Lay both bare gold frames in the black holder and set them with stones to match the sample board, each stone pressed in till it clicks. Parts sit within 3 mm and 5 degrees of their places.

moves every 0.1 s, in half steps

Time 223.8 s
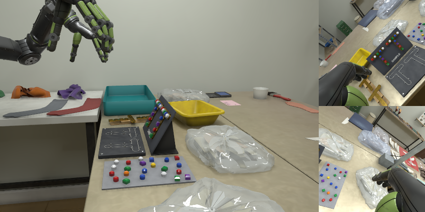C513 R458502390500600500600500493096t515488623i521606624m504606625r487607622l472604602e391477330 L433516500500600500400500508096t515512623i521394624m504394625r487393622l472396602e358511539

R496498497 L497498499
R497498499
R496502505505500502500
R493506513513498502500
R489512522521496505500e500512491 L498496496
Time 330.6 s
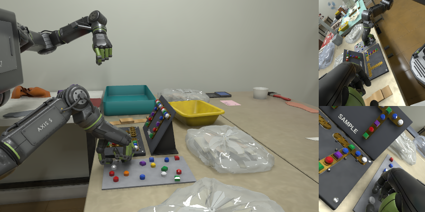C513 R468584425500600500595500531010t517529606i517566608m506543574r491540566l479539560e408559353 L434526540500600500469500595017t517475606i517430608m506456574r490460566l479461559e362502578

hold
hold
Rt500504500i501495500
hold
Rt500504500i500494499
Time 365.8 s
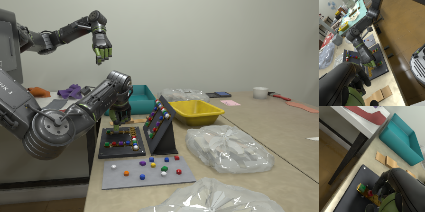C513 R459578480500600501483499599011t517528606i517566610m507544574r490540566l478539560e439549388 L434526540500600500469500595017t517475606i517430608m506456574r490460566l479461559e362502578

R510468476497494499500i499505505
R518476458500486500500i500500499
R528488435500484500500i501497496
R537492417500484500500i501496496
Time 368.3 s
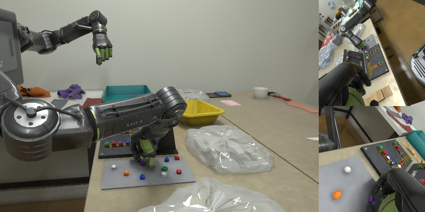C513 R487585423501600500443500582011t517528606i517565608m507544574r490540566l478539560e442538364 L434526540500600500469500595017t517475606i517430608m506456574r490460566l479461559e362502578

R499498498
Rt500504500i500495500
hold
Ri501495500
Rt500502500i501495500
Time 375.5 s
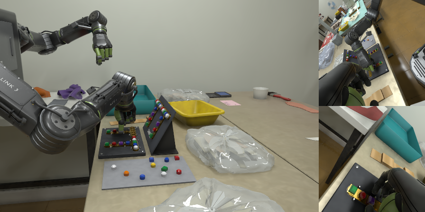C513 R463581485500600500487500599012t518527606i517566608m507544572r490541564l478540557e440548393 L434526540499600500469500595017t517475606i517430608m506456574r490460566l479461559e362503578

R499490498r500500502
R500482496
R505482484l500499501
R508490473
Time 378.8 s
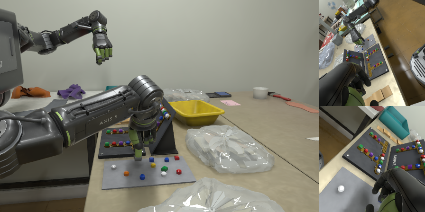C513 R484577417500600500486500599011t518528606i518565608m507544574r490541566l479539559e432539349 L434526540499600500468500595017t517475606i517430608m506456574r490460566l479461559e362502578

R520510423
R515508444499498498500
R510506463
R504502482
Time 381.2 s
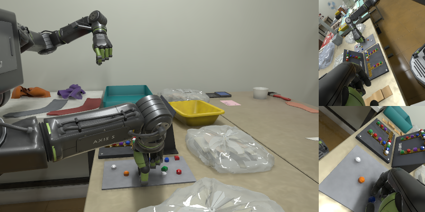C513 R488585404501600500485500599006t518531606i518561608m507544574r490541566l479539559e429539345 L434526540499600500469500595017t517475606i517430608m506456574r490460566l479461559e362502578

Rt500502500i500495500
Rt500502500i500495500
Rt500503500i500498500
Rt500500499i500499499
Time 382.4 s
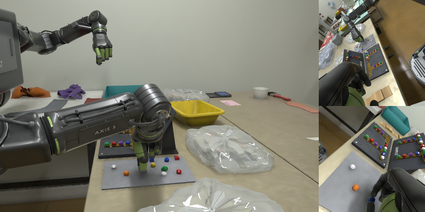C513 R487579408501600500485500599003t518533606i518558608m507544569r490540562l479539556e430538345 L434526539499600500469500595017t517475606i517430608m506456574r490460566l479461559e362502578

R478476582
R476480595
R474484600
R474488600501498502500
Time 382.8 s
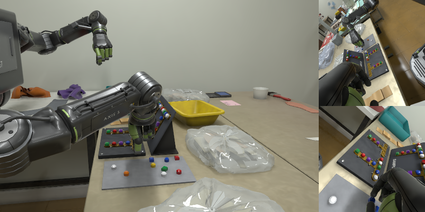C513 R482575429500600500485500599003t518533606i518558608m507544569r490540562l479539556e434541354 L434526540499600500469500595017t517475606i517430608m506456574r490460566l479461559e362502578

R474490600e527508554
R475494597
R473496598
R473498598
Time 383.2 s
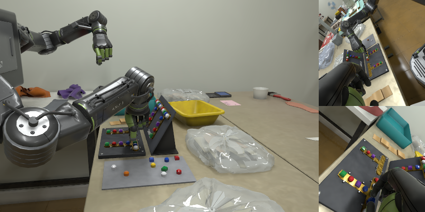C513 R476574451500600500484500599003t518533606i518558608m507544569r490540562l479539556e440543367 L434526540499600500469500595017t517475606i517430608m506456574r490460566l479461559e362503578

R475500597
R475504597
R474506600
R475508593
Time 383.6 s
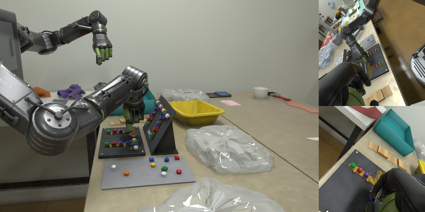C513 R471576473500600500484500599003t518533606i518558608m507544569r490540562l479539556e443544383 L434526540499600500469500595017t517475606i517430608m506456574r490460566l479461559e362503578

R479512579
R483514561
R488512541
R493508522
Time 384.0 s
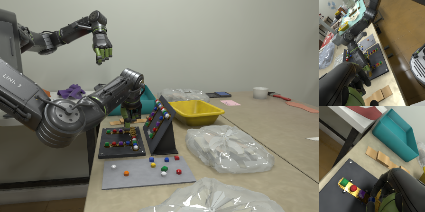C513 R468579485500600500484500599003t518533606i518558608m507544569r490540562l479539556e443545394 L434526540499600500469500595017t517475606i517430608m506456574r490460566l479461559e362503578

R497504506
R497500499502498499500
hold
R499498498500500500500
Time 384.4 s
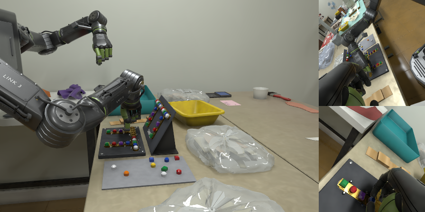C513 R468579485500600500483500599003t518533606i518558608m507544569r490540562l479539556e443545395 L434526540500600500469500595017t517475606i517430608m506456574r490460566l479461559e362503578

hold
R499500498
R500508500
R500512500
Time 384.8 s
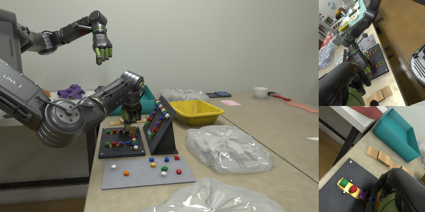C513 R468581486500600500484500599003t518533606i518558608m507544569r490540562l479539556e442545395 L434526540500600500469500595017t517475606i517430608m506456574r490460566l479461559e362503578

hold
hold
R499502498
Ri500499500
Rt500499500i500501500
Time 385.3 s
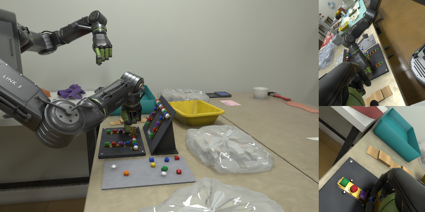C513 R468581486500600500484500599003t518533606i518558608m507544569r490540562l479539556e442546396 L434526540500600500469500595017t517475606i517430608m506456574r490460566l479461559e362503578

R499498498t500496501i500503500
R499488498t500494501i499506500
R498478496t500494500i499508500m500500502r500500502l500500502
R502478487t500499500i499505500m500500504
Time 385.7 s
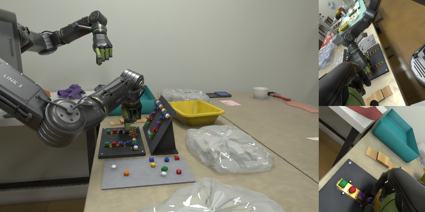C513 R468579485500600500484500599013t518527607i517565608m507544570r490540563l478539557e443545396 L434526540499600500469500595017t517475606i517430608m506456574r490460566l479461559e362503578

R507488478r500500502
R507496478t500502500r500500502l500500502
R505504484m499500501
R503512489
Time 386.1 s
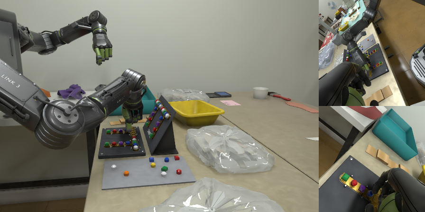C513 R470579482500600500484500599011t518528607i517566608m506544573r490540565l478539559e443545393 L434526540500600500469500595017t517475606i517430608m506456574r490460566l479461559e362503578

R500520496m500500501r500500501
R500526496m500500501
R499530494
R500528491
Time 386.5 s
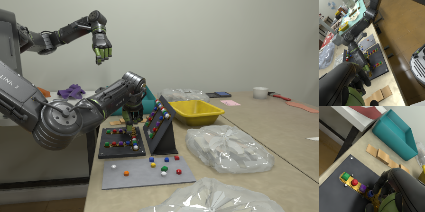C513 R470580483500600502484498599010t518529607i518564603m506543574r490540566l478539559e442546393 L433526540500600500468500595017t517475606i517430608m506456574r490460566l479461559e362503578

R500526491i499502505
Ri499503507
hold
R499520489i499504508
R499496489i498505508
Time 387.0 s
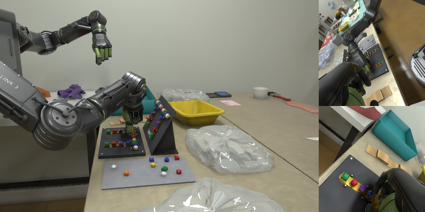C513 R470580483500600502484498599010t518529607i518563605m506543574r490540566l478539559e442546393 L433526540500600500469500595017t517475606i517430608m506456574r490460566l479461559e362503578

R498472488i498505508
R492470472496512497500i498504505
R487476455498524496500i500500499
R492488427498528496500i501498496
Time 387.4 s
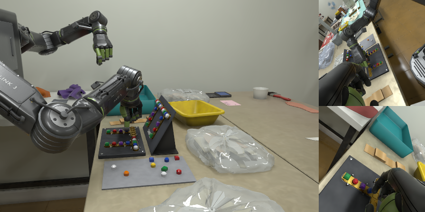C513 R469575477501600500493500600012t518529607i516568612m506543574r490540566l478539559e442546387 L434526540499600500469500595017t517475606i517430608m506456574r490460566l479461559e362503578

R507492408499528498500i501497496
R522498393499528498500
R532500390499526498500
R542500391498528496500
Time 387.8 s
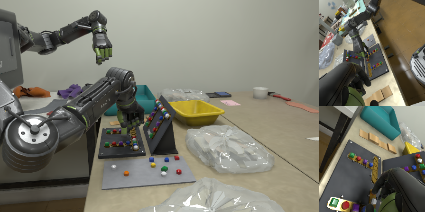C513 R473575455503600499513501599011t518528607i517566608m506543574r490540566l478539559e436547367 L434526540500600500468500595017t517475606i517430608m506456574r490460566l479461559e362503578

R547502393498528496500
R552506395499528498500
R557506399501528497500
R563508402498528496500
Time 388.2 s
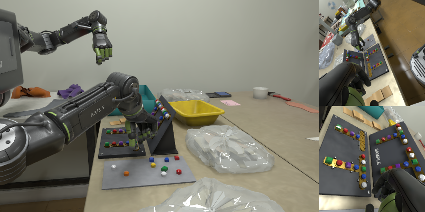C513 R484576433505600498534500594011t518528607i517566608m506543574r490540566l478539559e431544353 L434526540500600500468500595017t517475606i517430608m506456574r490460566l479461559e362503578

R565508410498528496500
R560510427498528496500
R553508447498528496500
R541506467500528496500
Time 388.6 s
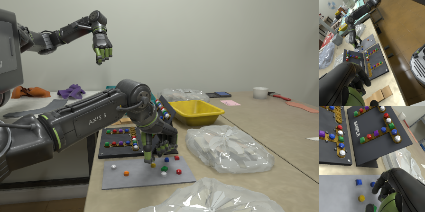C513 R498578417506600496553501585011t518528607i517566608m506543574r490540566l478539559e429542348 L434526540499600500468500595017t517475606i517430608m506456574r490460566l479461559e362503578

R531504481500526496500
R516502491499516498500
hold
hold
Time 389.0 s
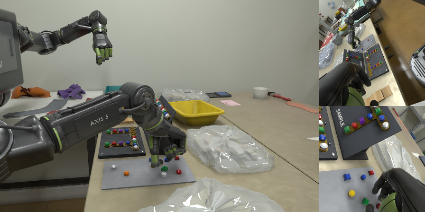C513 R502579415506600495563500577011t518529607i517566608m506543574r490540566l478539559e429543349 L434526540499600500469500595017t517475606i517430608m506456574r490460566l479461559e362503578

hold
R495514498
R495528498
R495526498
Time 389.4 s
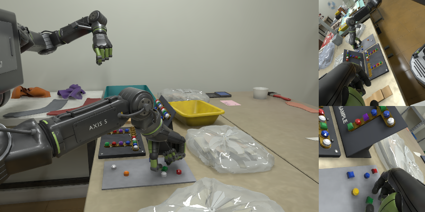C513 R502583415506600495563500578011t518529607i517566608m506543574r490540566l478539559e428544349 L434526540499600500469500595017t517475606i517430608m506456574r490460566l479461559e362503578

R497516499
R499506498499500498500
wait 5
R498500496
hold
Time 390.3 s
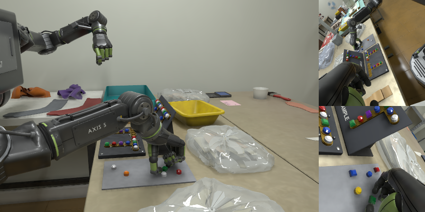C513 R502584415507600494563500578011t518529607i518565608m506543574r490540566l478539559e427544349 L434526540499600500469500595017t517475606i517430608m506456574r490460566l479461559e362503578

hold
Rt500504500i501495500
hold
Ri501495500
Rt500502499i500495500
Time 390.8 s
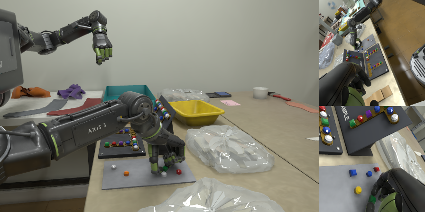C513 R502585414507600494563500578005t518532607i519561608m506543574r490540566l478539559e427544349 L434526540499600500469500595017t517475606i517430608m506456574r490460566l479461559e362503578

Rt500502499i500495500
Rt500498500i500495500
Rt500499499i500499499
Rt500501499m500500498r500500498l501500498
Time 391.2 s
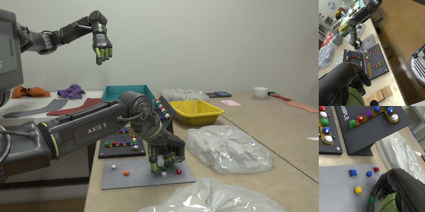C513 R502585415507600494563500578004t518531606i518558607m506543574r490540566l478539559e427544349 L434526540499600500469500595017t517475606i517430608m506456574r490460566l479461559e362503578

Rt500503499i500499499m500500497r500500497
R499498498m500500497r500500497l501500497
Rm500500497r500501498
Rr500501498
hold
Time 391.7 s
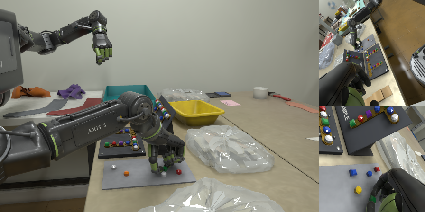C513 R502585414507600494563500578002t518533606i518558607m506544570r490541562l479539556e427544349 L434526540499600500469500595017t517475606i517430608m506456574r490460566l479461559e362503578

hold
hold
hold
hold
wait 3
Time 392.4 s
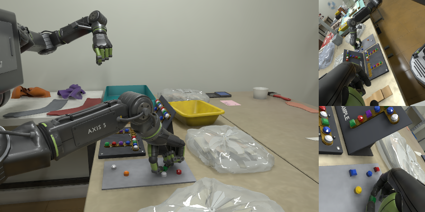C513 R502585414507600494563500578002t518534606i518558608m506544570r490541562l479539556e427544349 L434526540499600500469500595017t517475606i517430608m506456574r490460566l479461559e362503578

R499490498
R499478498
R489470506500494500500
R470474516500484500500
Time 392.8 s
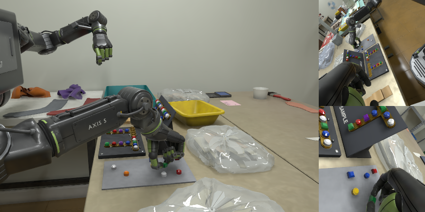C513 R501581415507600494562500579002t518534606i518559608m506544570r490541562l479539556e428543348 L434526540499600500469500595017t517475606i517430608m506456574r490460566l479461559e362503578

R453478535500478500500
R442480556500476500500
R440480573501474502500
R442484581501474502500
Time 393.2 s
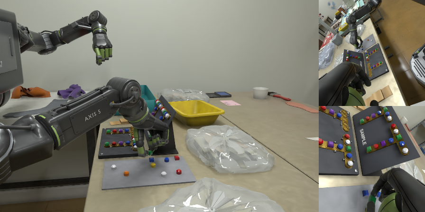C513 R490577426508600495547500588002t518534606i518559608m506544570r490541562l479539556e429544350 L434526540499600500469500595017t517475606i517430608m506456574r490460566l479461559e362503578

R448488585500476500500
R452490587500476500500
R456494587501474502500
R460494590501474502500
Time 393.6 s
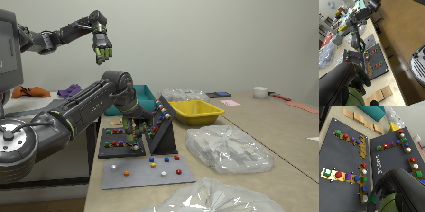C513 R479575445509600497530500596002t518534606i518559608m506544570r490541562l479539556e433547360 L434526540499600500469500595017t517475606i517430608m506456574r490460566l479461559e362503578

R464498590500476500500
R468500592502476499500
R472504592502476499500
R479506595502474499500
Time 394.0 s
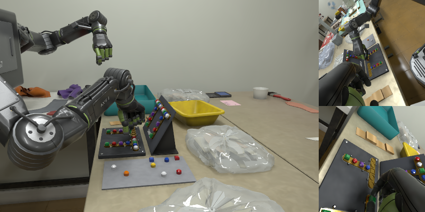C513 R473575466509600499512500599002t518534606i518559608m506544570r490541562l479539556e438548376 L434526540499600500469500595017t517475606i517430608m506456574r490460566l479461559e362503578

R487510589500474500500
R497512579500476500500
R504512559502476499500
R509512538502476499500
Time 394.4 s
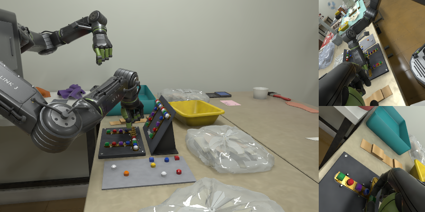C513 R472578483509600500492501600002t518534606i518559608m506544570r490541562l479539556e442546392 L434526540499600500469500595017t517475606i517430608m506456574r490460566l479461559e362503578

R509506520502482499500
R504502507
R499498498502498499500i501497499
R498498496
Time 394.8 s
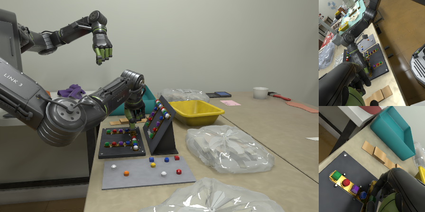C513 R473580486509600501484500599002t518534606i518558608m506544570r490541562l479539556e443544395 L434526540500600500469500595017t517475606i517430608m506456574r490460566l479461559e362503578

hold
R499500498
R502506499500504500500
R502508499
